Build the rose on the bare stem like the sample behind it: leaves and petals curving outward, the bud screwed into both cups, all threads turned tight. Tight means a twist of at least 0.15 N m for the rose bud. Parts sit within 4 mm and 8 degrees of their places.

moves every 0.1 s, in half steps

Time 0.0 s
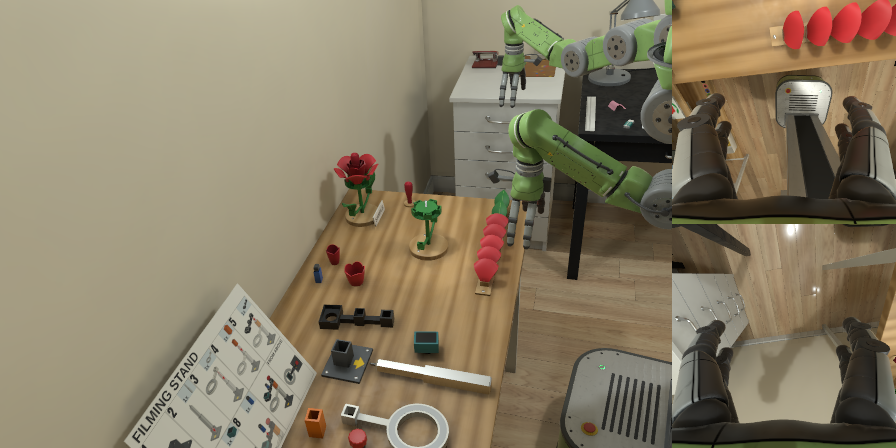C535 R625718732500600500453500412126t518426647i518574647m482574647r482426647e656665663 L586717544500600500547500588126t518574647i518426647m482426647r482574647e646681502

R501496497 L501500497t500499500i500501500m500501500r500499500
R501486497t500506500i500494500m500494500r500506500 L496504497498496501500t500494500i500506500m500506500r500494500
R503466496t500512500i500489500m500489500r500511500 L488510499497488504500t500488500i500512500m500512500r500488500
R500464496t500511500i500489500m500489500r500511500 L477524503495474509500t500489500i500511500m500511500r500489500
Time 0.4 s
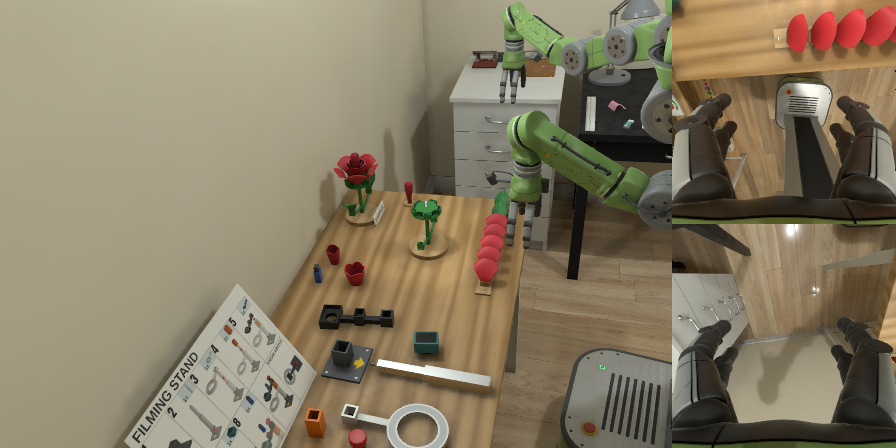C535 R625714733500600500453500412113t518435647i518565647m482565647r482435647e656664663 L584719544498600498541502591114t518565647i518435647m482435647r482565647e645682503

R500480496t500509499i500490499m500490499r500510499 L460540504494458514500t500491500i500511500m500511500r500489500
Rt500506500i500489500m500489500r500511500 L446550491494446514500t500494500i500511500m500511500r500489500e477538516
Rt500505500i500489500m500489500r500511500e498496501 L436552469500438513500t500495500i500511500m500511500r500489500e483534511
Rt500505500i500488500m500488500r500512500 L434544443507440510500t500495500i500511500m500511500r500489500
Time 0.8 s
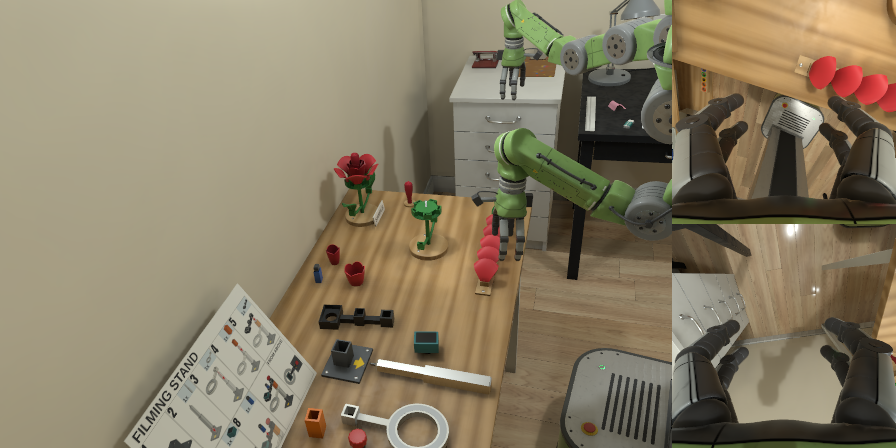C535 R624713732500600500453500412092t518444647i518552647m482552647r482448647e656663663 L572730541492599493502507600092t518556647i518449647m482449647r482551647e641690506

R503496496t500507500i500489500m500489500r500511500 L439530421512446505500t500493500i500511500m500511500r500489500
Rt500508500i500489500m500489500r500511500 L449522405513454500500t500492500i500511500m500511500r500489500
Rt500508500i500488500m500488500r500512500 L459516398514458497500t500492500i500511500m500511500r500488500
Rt500509500i500488500m500488500r500512500 L469510392512462497500t500491500i500512500m500512500r500488500
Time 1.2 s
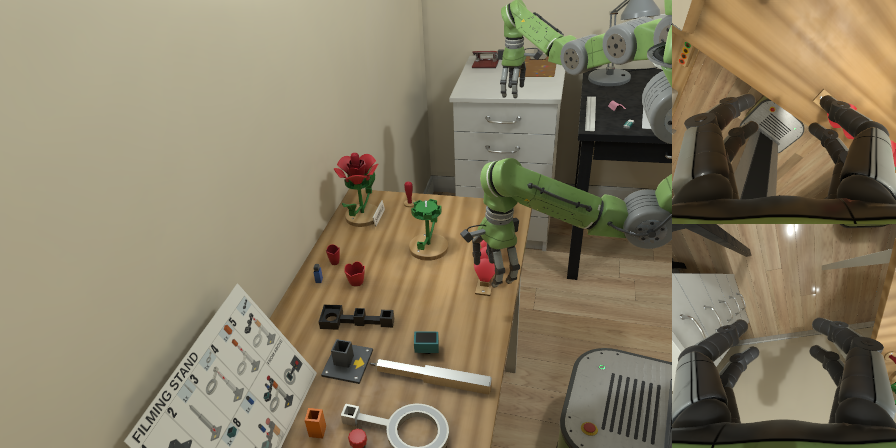C535 R625713732500600500453500412068t518453647i518538647m482538647r482462647e656663663 L562734522494600501469497595069t518546647i518462647m482462647r482538647e638695506

Rt500509500i500488500m500488500r500512500 L479506390507466496500t500491500i500512500m500512500r500488500
Rt500509500i500488500m500488500r500512500 L491504391503468496500t500492500i500512500m500512500r500488500
Rt500511500i500488500m500488500r500512500 L497500390500470496500t500489500i500513500m500513500r500487500
Rt500512500i500488500m500488500r500512500 L504498389500472496500t500488500i500512500m500512500r500488500
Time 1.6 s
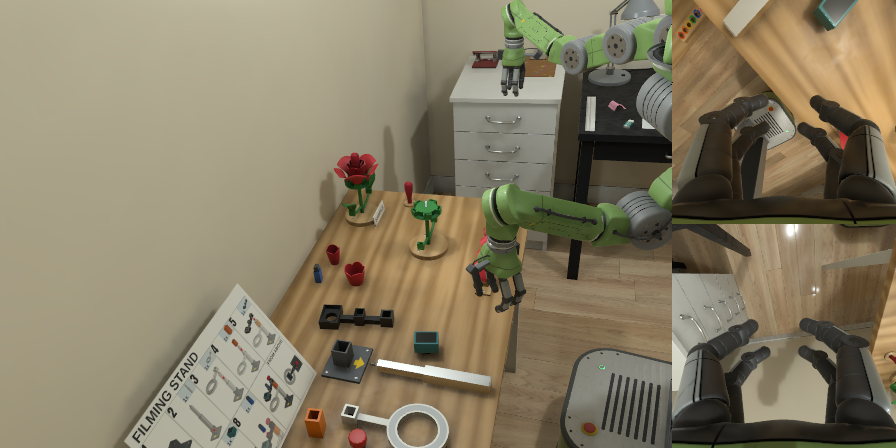C535 R625713732500600500453500412041t518466647i518524647m482524647r482476647e656663663 L560735499497600503448496585042t518534647i518477647m482477647r482523647e636694504

Rt500512500i500494500m500494500r500506500 L506498390498474496500t500488500i500506500m500506500r500494500
Rt500512500i500495500m500495500r500505500 L511498390496474497500t500487500i500505500m500505500r500496500
Rt500502499i500497499m500497499r500503499 L512496389496474497500t500497499i500506498m500506498r500494498
Rt500506498i500487496m500487496r500513496 L511494395496476497500t500490497i500517494m500517494r500483494
